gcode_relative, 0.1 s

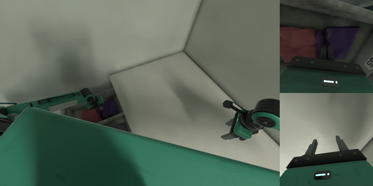R 358 -341 936, 1 0 -100, 93 -37 1, 66. L 415 395 677, 8 -12 -99, 61 -78 14, 3. Base. Head 14 57. Camera 121 17 1481, 52 13 -84, 24 -97 0

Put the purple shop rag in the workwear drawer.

T2 G91 G1 X-1.7 Y1.8 Z0.9 A-1.6 B-1.5 C0.0 S2.9
